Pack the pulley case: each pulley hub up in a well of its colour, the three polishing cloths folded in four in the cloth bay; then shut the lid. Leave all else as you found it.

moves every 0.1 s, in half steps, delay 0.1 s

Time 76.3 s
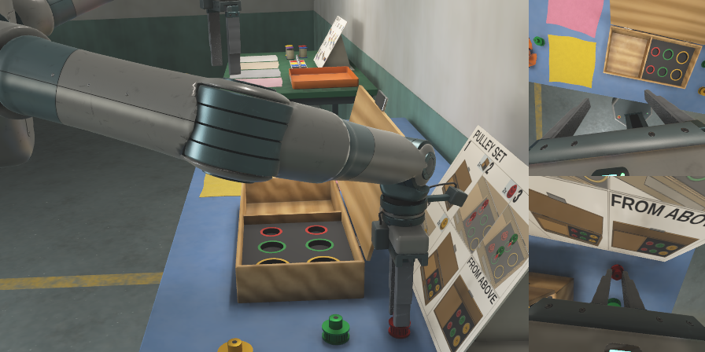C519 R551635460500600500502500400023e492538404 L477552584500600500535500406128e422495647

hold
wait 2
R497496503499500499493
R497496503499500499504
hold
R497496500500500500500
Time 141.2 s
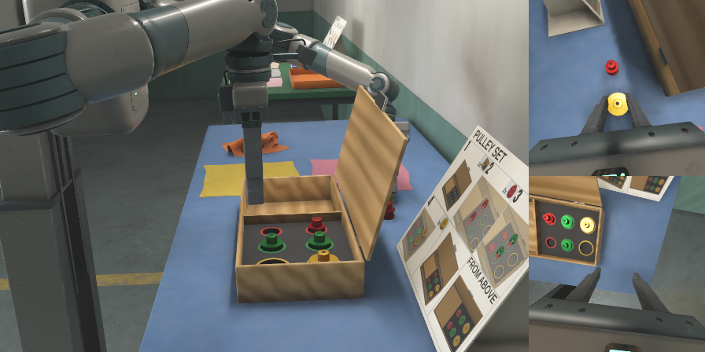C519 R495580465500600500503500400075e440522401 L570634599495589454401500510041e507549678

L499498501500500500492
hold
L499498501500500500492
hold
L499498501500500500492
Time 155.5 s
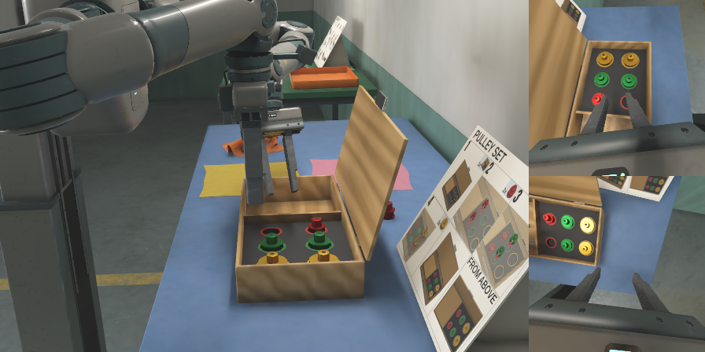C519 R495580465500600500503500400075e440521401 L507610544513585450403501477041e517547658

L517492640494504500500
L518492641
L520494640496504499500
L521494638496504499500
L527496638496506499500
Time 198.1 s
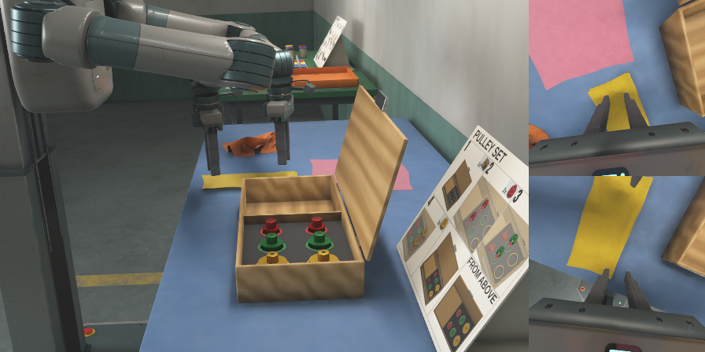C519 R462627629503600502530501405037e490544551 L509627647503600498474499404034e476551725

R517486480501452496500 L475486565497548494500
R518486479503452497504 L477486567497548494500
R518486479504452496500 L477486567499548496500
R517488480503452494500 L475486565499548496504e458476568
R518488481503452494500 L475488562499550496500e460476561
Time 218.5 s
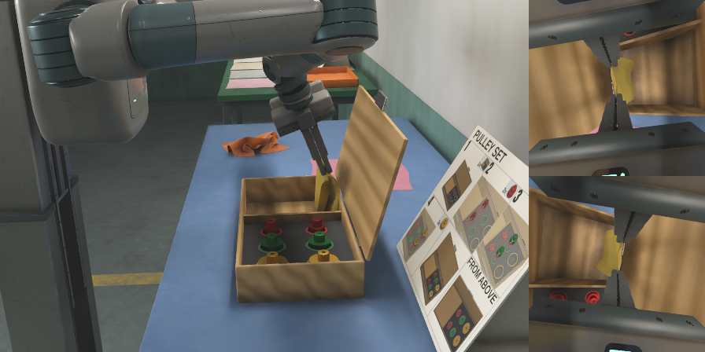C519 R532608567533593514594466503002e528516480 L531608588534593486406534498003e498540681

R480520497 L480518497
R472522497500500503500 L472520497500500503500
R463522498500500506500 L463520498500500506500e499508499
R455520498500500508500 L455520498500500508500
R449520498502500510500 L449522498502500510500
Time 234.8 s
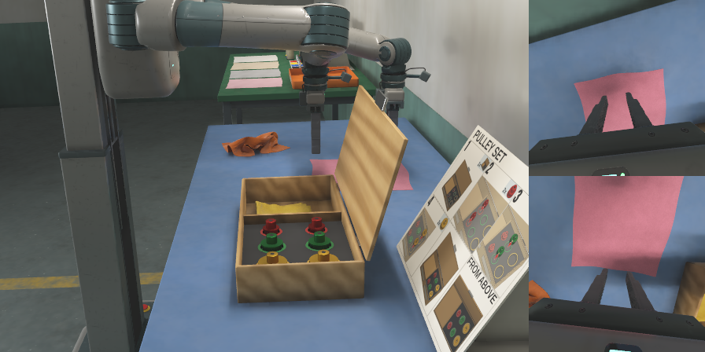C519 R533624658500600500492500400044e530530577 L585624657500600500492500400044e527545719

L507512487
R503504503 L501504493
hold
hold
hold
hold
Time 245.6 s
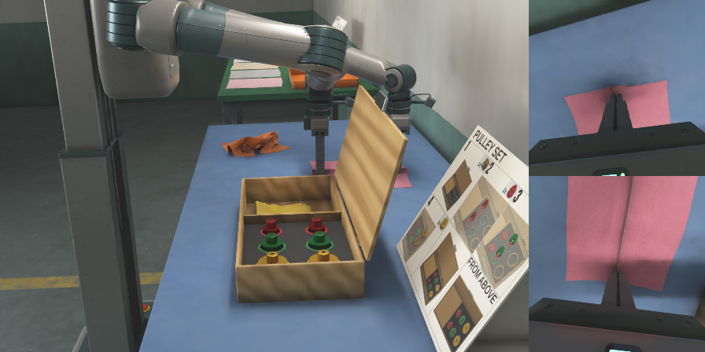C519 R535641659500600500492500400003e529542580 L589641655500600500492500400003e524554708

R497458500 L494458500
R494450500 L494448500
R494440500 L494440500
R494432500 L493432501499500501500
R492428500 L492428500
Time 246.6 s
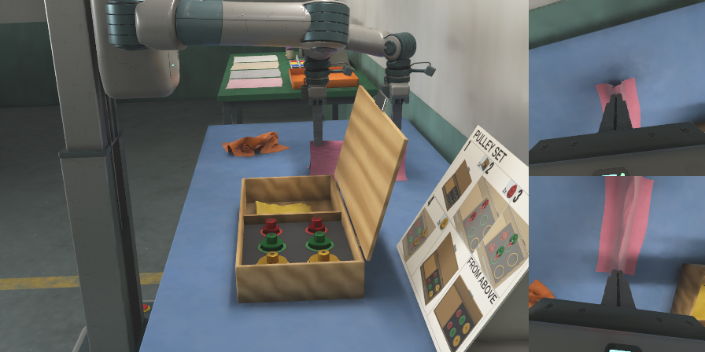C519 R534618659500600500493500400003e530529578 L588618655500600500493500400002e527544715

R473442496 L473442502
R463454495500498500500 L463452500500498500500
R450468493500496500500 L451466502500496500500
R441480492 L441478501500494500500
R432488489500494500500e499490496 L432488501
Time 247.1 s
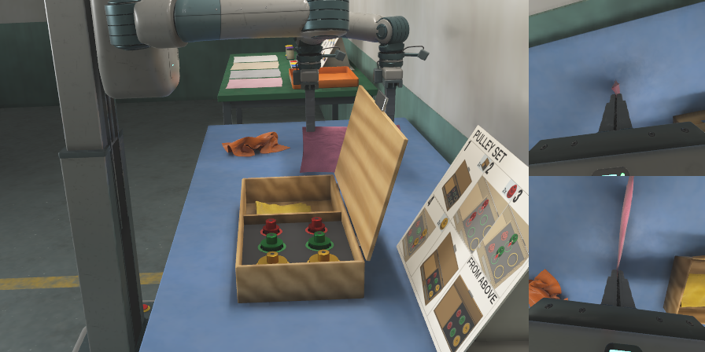C519 R528609658501600500494500400003e530522576 L582609655500600500494500400002e528538720

R429492489500494500500e499492499 L428492499501494501500
R425496488500494500500e500494500 L425494499501494501500e496504533
R425496488499494501500 L424494501501494501500e495502534
R424496489499494501500 L424494501499494501500e496502530
R424496489499494501500 L424496501499494501500e495504531
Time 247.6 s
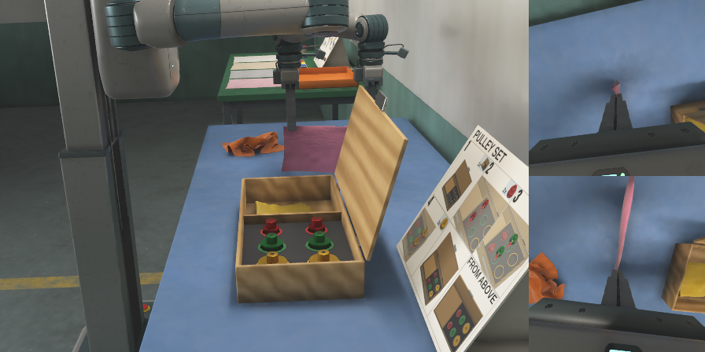C519 R513607656501600500498500400003e530520576 L567607655500600500498500400002e527538730

R424498489500494500500 L425496499499494501500
R425498488500494500500 L426496501500494500500
R433502491 L434500499
R443504495500496503500 L442504502501496501500
R456510499 L456510505
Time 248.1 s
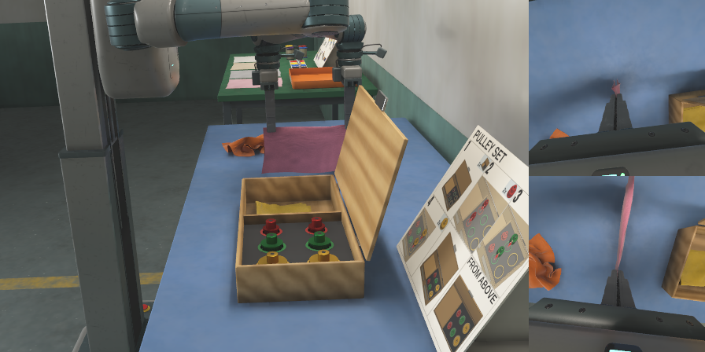C519 R499607654501600500502500400003e530521578 L553607655500600500502500400002e526539735

R469516503 L469514506
R479516504 L477516506
R486514503 L486514506
R490508502
hold
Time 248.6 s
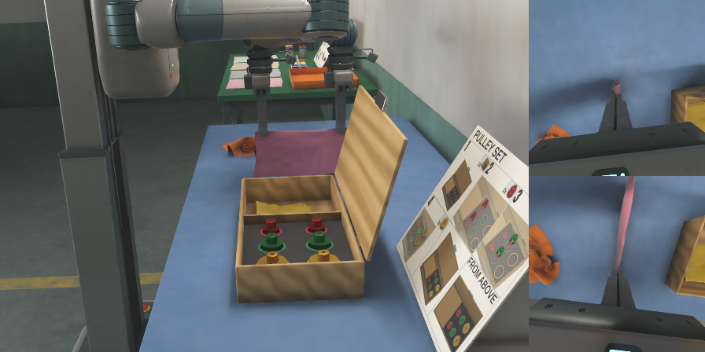C519 R495610654500600500502500400003e531523581 L549610656499600500502500400002e525541737

R496500501
L497498500
hold
L497498500
hold
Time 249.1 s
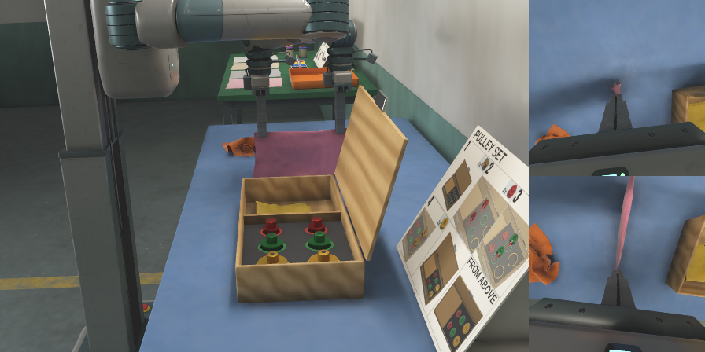C519 R495610654500600500502500400003e531524581 L549610656499600500502500400002e525541737

hold
hold
hold
hold
hold
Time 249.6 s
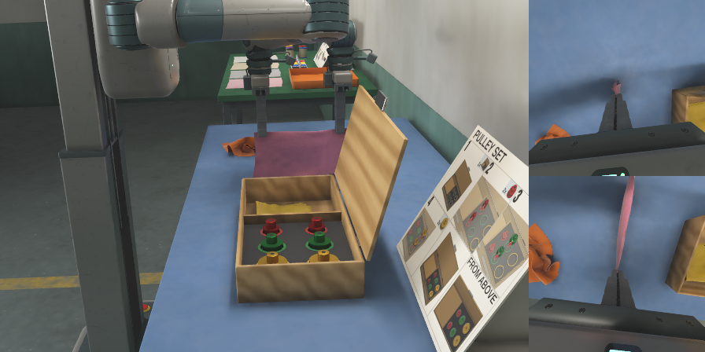C519 R495610655500600500502500400003e531524581 L549610656499600500502500400002e525541737

hold
hold
hold
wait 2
R499502501 L497502503
R499506504 L497506506
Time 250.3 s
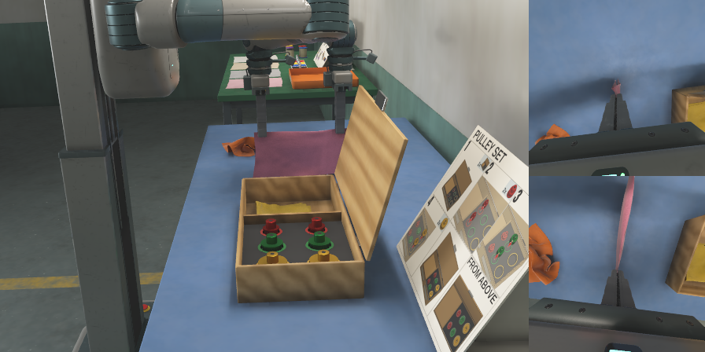C519 R495610655500600500502500400003e531524581 L549610656499600500502500400002e525541737

R497512509 L497510509
R497516514 L499514513
R497520520 L499520518
R497524523500500497500 L497526523
R497530528 L497530528
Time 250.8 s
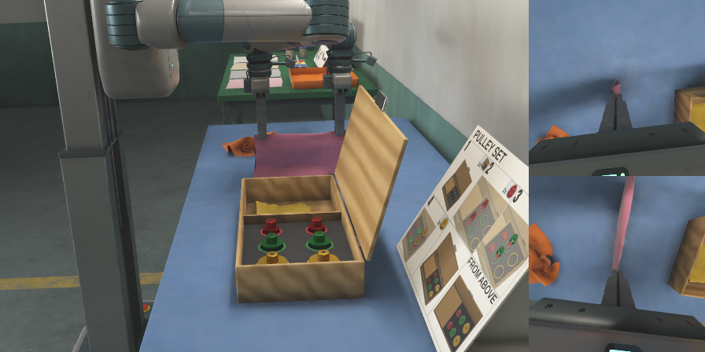C519 R495613656500600500502500400003e531526583 L549612657499600500502500400002e525543738

R496532533 L496532533
R498534537 L496532538
R498534540 L496532541
R496534541 L496532541
R499532541 L498534540
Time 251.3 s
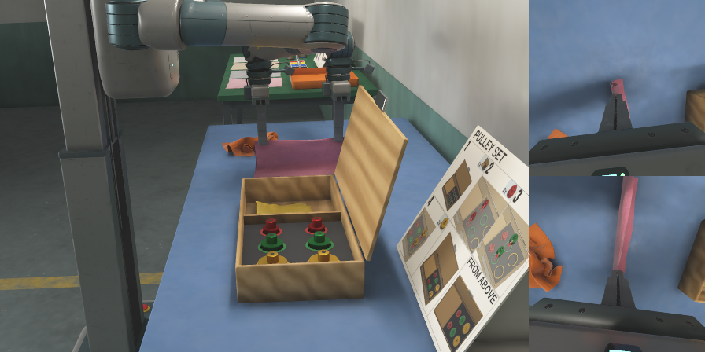C519 R495619663501600499502499400003e531531590 L549619664499600500502500400002e522546744

R498532540 L498534540e485514536
R498534540 L498534540e486512531
R498534540 L496534541
R498534540 L496532538
R498534540 L496532541
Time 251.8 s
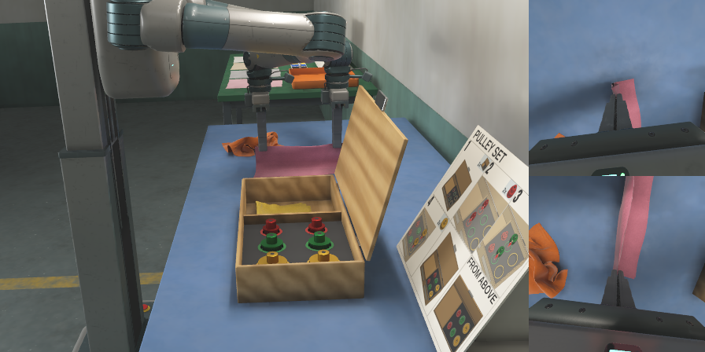C519 R495626671501600499502499400003e531537598 L548626672499600500502500400002e519549751

R498532540e495522537 L498532540
R498532540e493522538 L498534540
R498532540e493522535 L498534540
R498534540 L496534541
R496532538 L496532541
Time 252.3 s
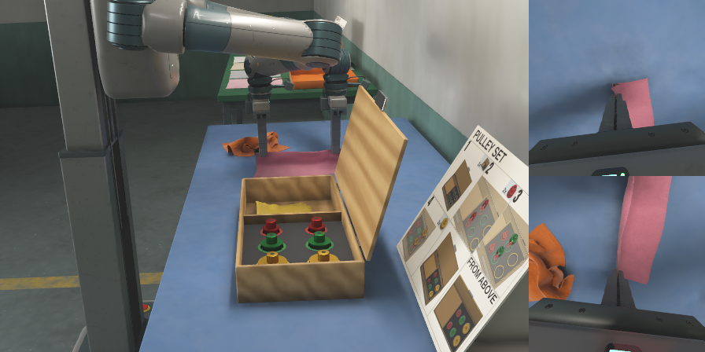C519 R494633679501600499502499400003e530542607 L548633680499600500502500400002e516552757

R498528537 L496526535
R498522534 L497522531
R497516528 L497516528
R497512523 L497512523
R497508517 L499506518
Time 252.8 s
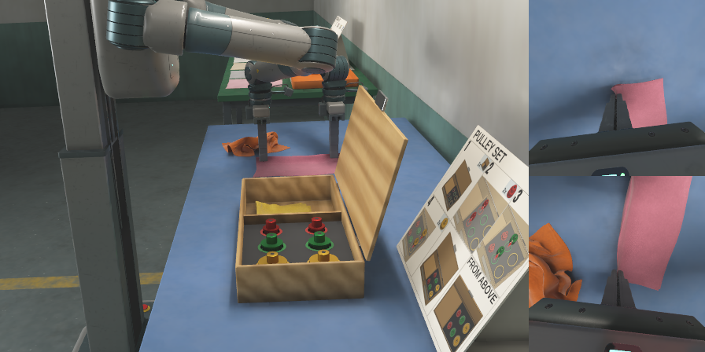C519 R494639686501600499502499400003e528546613 L548638687499600500502500400002e513555763

R497504511 L499504513
hold
hold
hold
hold
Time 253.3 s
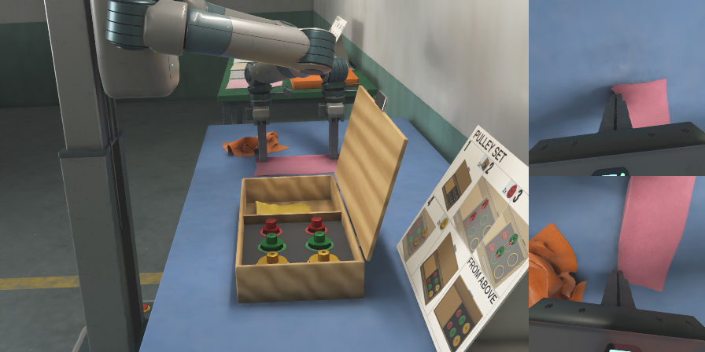C519 R494640689501600500502500400003e527547616 L548640690499600500502500400002e511555765

hold
hold
R500500497 L497498497
L499498496
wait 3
R497498497500500500525 L499498499500500500526
hold
hold
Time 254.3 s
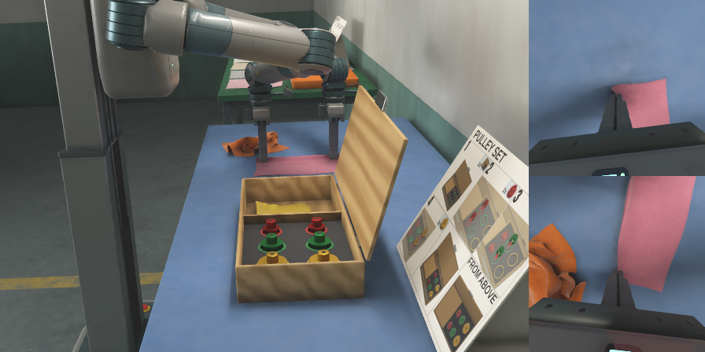C519 R494640689501600500502500400014e527548615 L548640690499600500502500400005e511555764

hold
R499498499
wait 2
R499488499 L497488500
R499476499 L497474500
R497458497 L497458503
R499446496500498500503 L497446506
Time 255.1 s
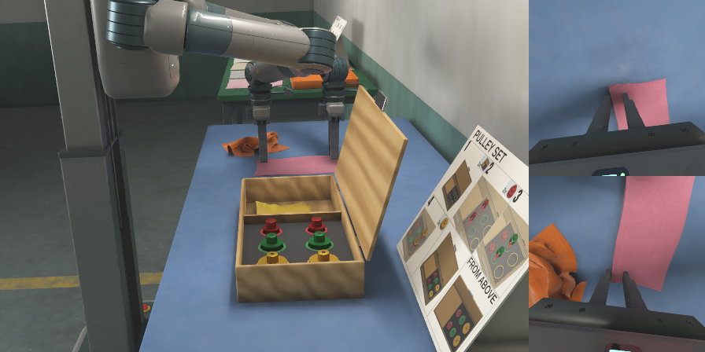C519 R494639689501600500502500400028e527547615 L548638690499600500502500400028e511555765

R501444487501492499500 L494446509499508499500e502466516
R505452477501484499500 L492450511500516497505
R510464462503472497500 L487462513499528496500
R514474449503462497505 L483474514499538496503
R516482440501456496500 L482480519499544496500
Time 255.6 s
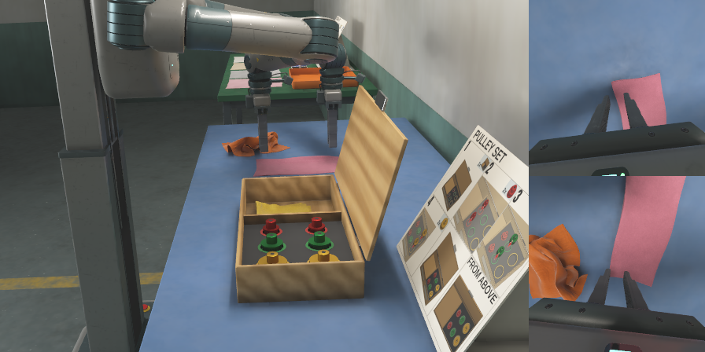C519 R495630686501600500509500400031e529540612 L547629692501600500495500400033e511549768

R518484436501452496503 L480484520499548496503
R518486436501452496500 L478486520499550496500
R518486436501452496503 L478488520499548496503
R518486436501452496500 L478486520499548496500
R518486436503452494503 L479486519497548494503
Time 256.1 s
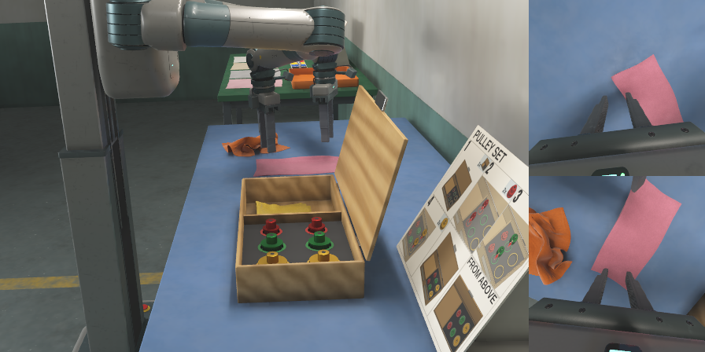C519 R499627674504600503540501408042e531534600 L543626696503600498464499407042e508546775

R519486435503452494500 L479486519497548494500
R518488436503452494503 L478486517497548494503
R519488438501452496500e495462434 L478488517499548496500
R519488443501452496500 L476488513499548496500
R524492456501452496500 L472492506497548497500
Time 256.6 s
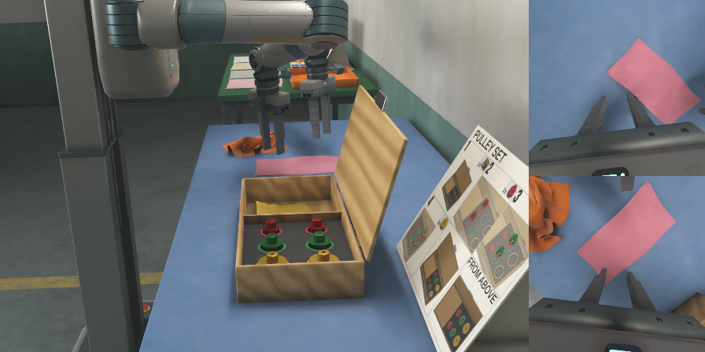C519 R503624662506600506568501426048e531527586 L540624700506600494436499423048e503544781

R527498473503452497500 L467496496497548497500e492490511
R532504490503452497500 L463502483497548497500
R538506504503452497500 L462506474497550500500
R540508511503450497500 L459510468497550500500
R541510515501450499500 L457510466497550500500
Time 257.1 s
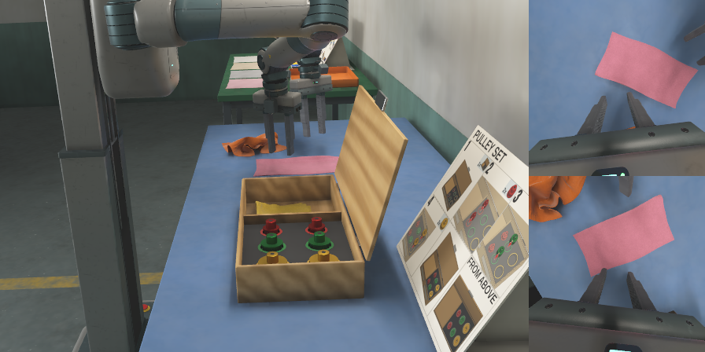C519 R509624657505599510588500452048e530522578 L534624699505599491415500448048e501542784

R541510515501452499500 L456510465496548499500
R540510517503452500500 L457510466496546499500
R537508517504456499500 L459510468499544499500
R531508514504462499500 L464508473499538499500
R526506511503468497500 L470506476499532499500
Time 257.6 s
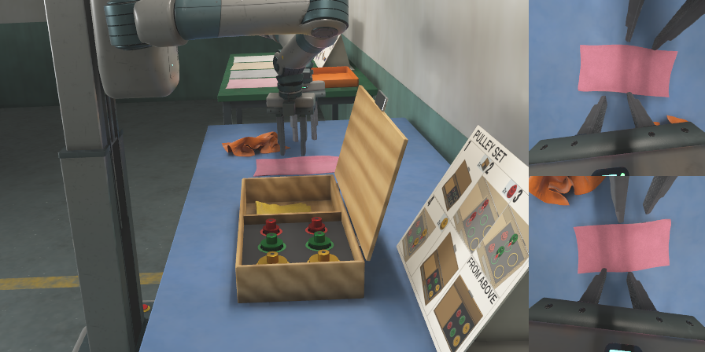C519 R517626660502599512599500483048e530521578 L526626693502599487402499478048e503544782

R521504507501474499500 L476504482497526500500
R514504506501480499500 L481502485499520501500
R510502504 L486502489500514500500
R504500501500492500500
hold
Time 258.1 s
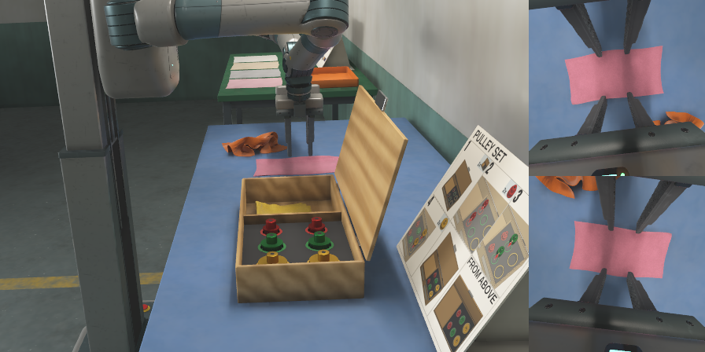C519 R521628662500599514600500501048e531521579 L521627689500599486400499496048e504545780

R499498499
hold
hold
R500520500e501512507 L499520496
R500542503 L499540493
R501560504 L500560492e503532486
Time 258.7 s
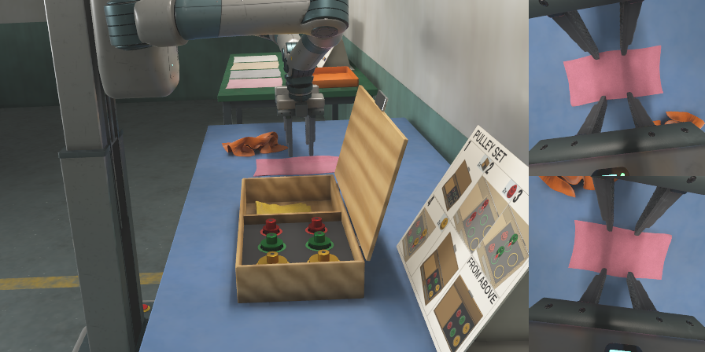C519 R522628662500599514600500503048e531521579 L521628689500599486400500498048e504546780

R501562504 L501562490
R500546503 L500546492
R497528500 L500526494
R497510500
hold
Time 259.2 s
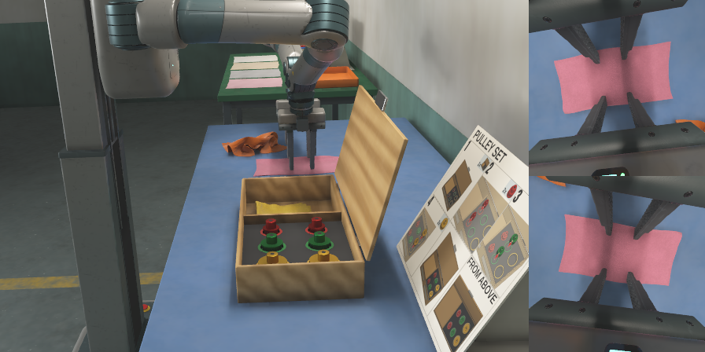C519 R522638663500599513600500503048e531528582 L521638687500599487400499498048e505551777

hold
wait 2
R499502499 L499502499
R497504500 L497504497
R497506500 L497506497
R499506501
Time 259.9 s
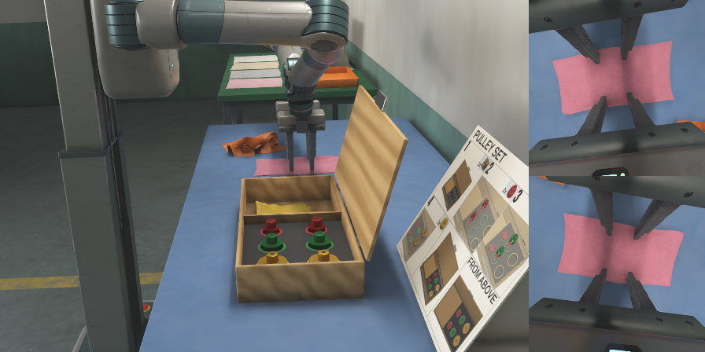C519 R522639663500599514600500503048e531529582 L521639687500599486400500498048e505552777

R500506500 L499504499
R500506500
R499506499 L499502499
R497506500501500499495 L499502499500500500494
R497506500
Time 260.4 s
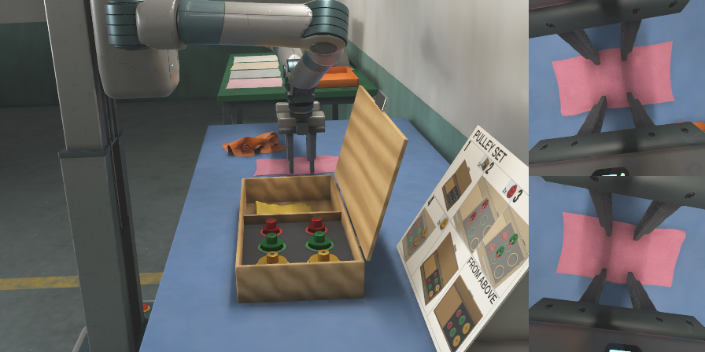C519 R522641664500599514600500503048e531530582 L521640687500599486400500498048e504552777

L499504499
R499504499
R499504499500500500494 L499502499500500500495
L499502499
L497502497
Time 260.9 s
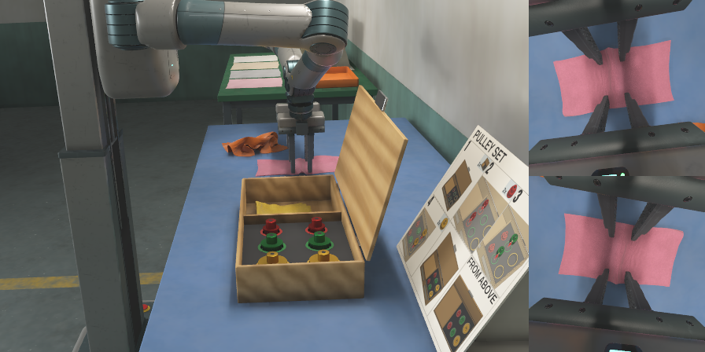C519 R522641664500599514600500503037e531530582 L521641687500599487400500498037e504553777

L497504497
R500504497500502500495 L497504497500500500495
hold
hold
L499506499
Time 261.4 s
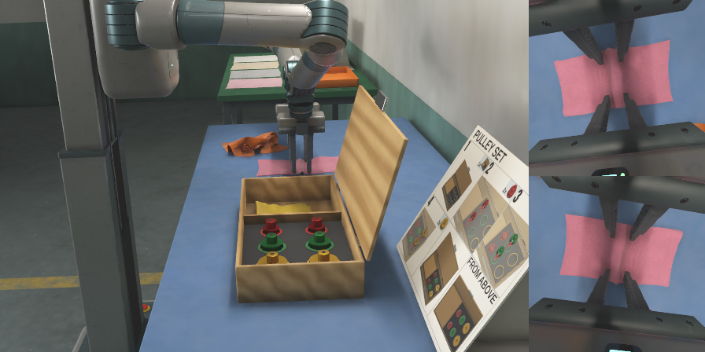C519 R522641664500599514600500502033e531530582 L521641687500599486400500498032e504553777

R499504499501500499494 L499506499499500501495
L499504499
hold
L497504500500500500500
R500504497499500499495 L497504500500500500494
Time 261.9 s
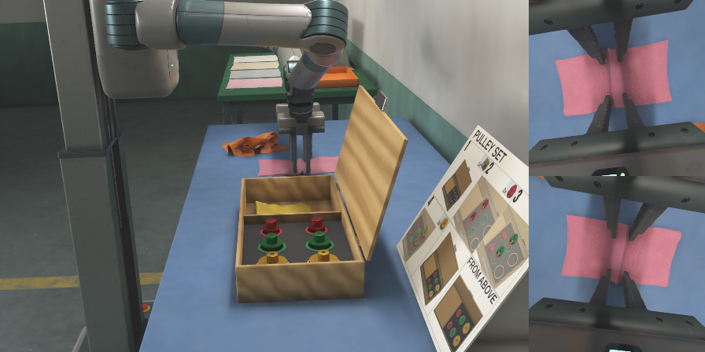C519 R522641664500599514600500502027e531530582 L521641687500599486400500498028e504553777

hold
hold
R500504497500500500500
R500504497500500500495 L496506499500500500495
hold
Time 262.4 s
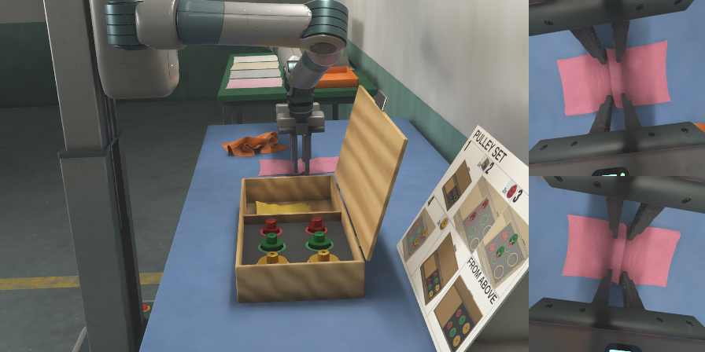C519 R522641664500599514600500502017e531530582 L521641687500599486400500498018e504553777

hold
L497504500
R499504499500500500494 L497504500500500500494
hold
L499506499
hold
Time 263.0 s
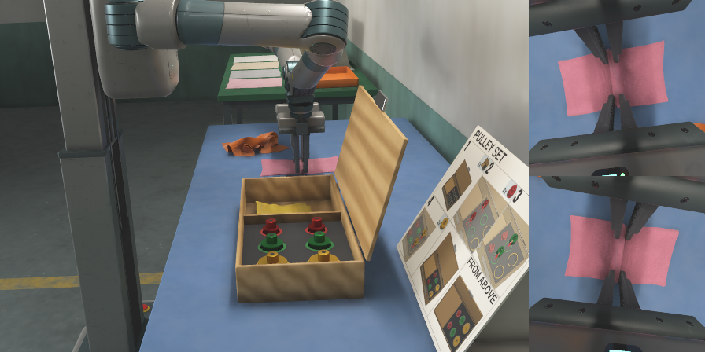C519 R522641664500599514600500502012e531530582 L521641687500599486400500498012e504553777

R500504497500500500494 L499504499501500501494
R500504497501500499494 L497504500501500501494
hold
L496506499500500500495
R499506499
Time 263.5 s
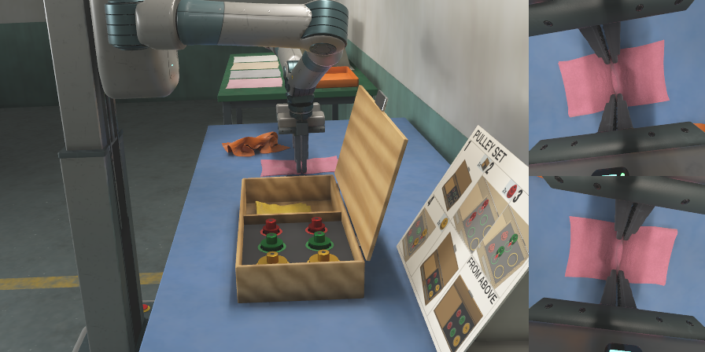C519 R522641664500599514600500502005e531530582 L522641687500599486400500498003e504553776

hold
hold
R499504496 L497504500
hold
L496506499
R500506497
hold
hold
L497504500
R500504497
L496506499
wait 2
R497506497
hold
L496504499
hold
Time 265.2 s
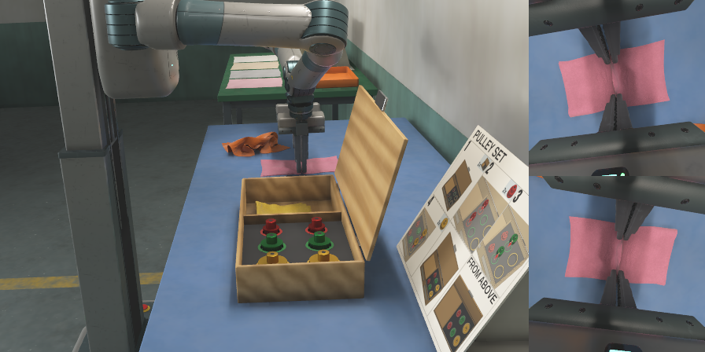C519 R522641664500599514600500502005e531530582 L522641687500599486400500498003e504553777

R500504497 L496506499
hold
hold
R500506497
L497504500
hold
L497506500
R499504496
hold
hold
R499506499
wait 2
L496504499
R499504496
L496506499
hold
R500506497
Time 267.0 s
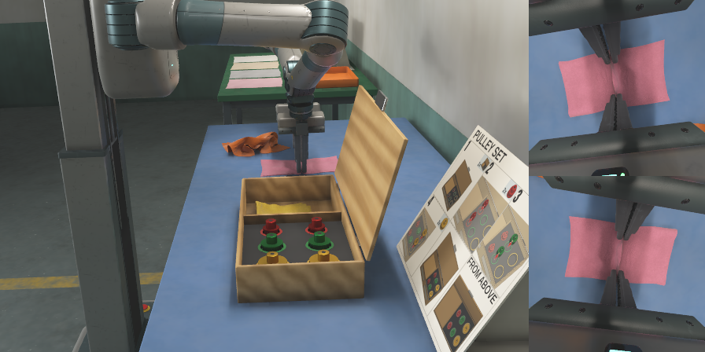C519 R522641664500599515600500502005e531530582 L522641687500599486400500498003e504553777

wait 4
R499504496
hold
hold
R499506499
L497504500
hold
R500504497
L496506499
hold
hold
R499500496 L496500499
R497494497 L496494499
R499484499 L497484500
R499472499 L497472500
